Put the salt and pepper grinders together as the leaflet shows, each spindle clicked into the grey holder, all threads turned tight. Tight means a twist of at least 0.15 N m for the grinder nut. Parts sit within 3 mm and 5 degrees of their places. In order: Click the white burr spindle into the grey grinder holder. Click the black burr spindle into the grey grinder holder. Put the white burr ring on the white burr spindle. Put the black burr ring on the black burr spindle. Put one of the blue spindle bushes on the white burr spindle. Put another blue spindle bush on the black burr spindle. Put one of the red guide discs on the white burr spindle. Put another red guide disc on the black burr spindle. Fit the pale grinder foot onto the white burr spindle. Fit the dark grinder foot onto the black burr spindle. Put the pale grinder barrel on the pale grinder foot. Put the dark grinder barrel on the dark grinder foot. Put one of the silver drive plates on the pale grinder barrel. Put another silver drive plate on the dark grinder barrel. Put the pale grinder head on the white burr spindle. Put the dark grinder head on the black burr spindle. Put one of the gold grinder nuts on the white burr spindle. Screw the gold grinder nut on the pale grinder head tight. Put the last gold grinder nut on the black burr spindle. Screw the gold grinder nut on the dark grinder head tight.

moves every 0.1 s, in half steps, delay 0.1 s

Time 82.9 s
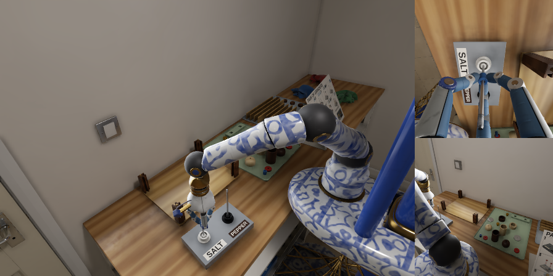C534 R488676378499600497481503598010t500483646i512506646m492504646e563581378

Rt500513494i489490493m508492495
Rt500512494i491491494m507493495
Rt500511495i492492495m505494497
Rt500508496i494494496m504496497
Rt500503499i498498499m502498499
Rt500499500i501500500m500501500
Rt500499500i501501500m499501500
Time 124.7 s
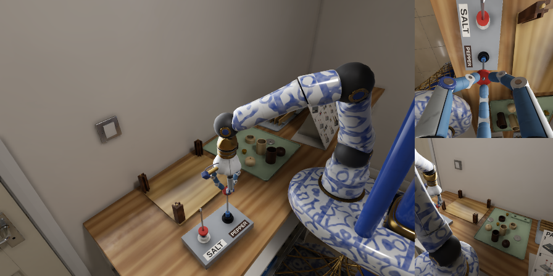C534 R510653397499600499481500598019t500483646i516509646m485509646e585560389

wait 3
R501502502
R501504502
R501506502
R500508500
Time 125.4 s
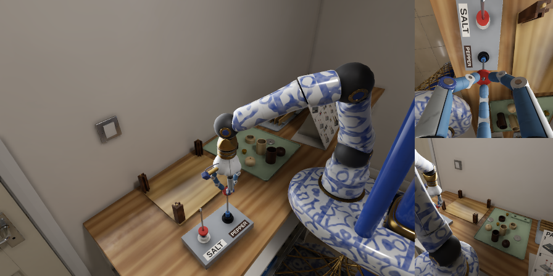C534 R510654397499600499481500598019t500483646i516509646m485509646e585560389

hold
hold
hold
R501530502
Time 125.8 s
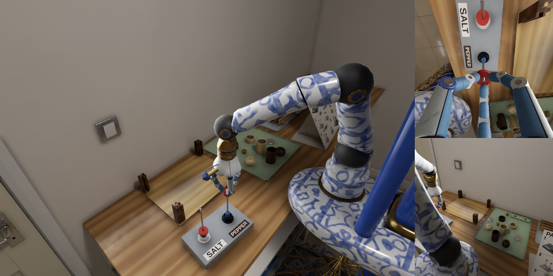C534 R510654397499600499481500598019t500483646i516509646m485509646e585560389

R501560502
R500580500
R501584502
R501576502
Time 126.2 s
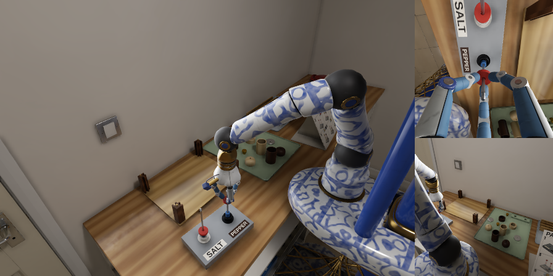C534 R510667397500600499481500598019t500483646i516509646m485509646e580563387

R501558502
R503532500
hold
hold
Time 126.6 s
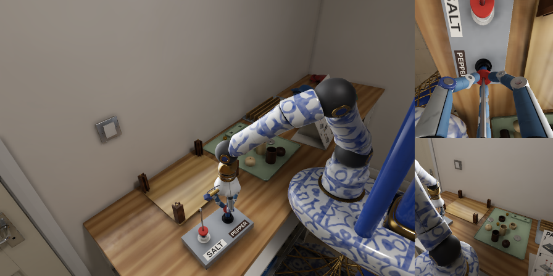C534 R510677396499600499481500598019t500483646i516509646m485509646e575567385

hold
Rt500521488i474485481m526485481
Rt500509494i486492491m513492491
Rt500495500i502502499m497502499
Rt500489501i508505501m490505501
Rt500488501i509506501m489507501
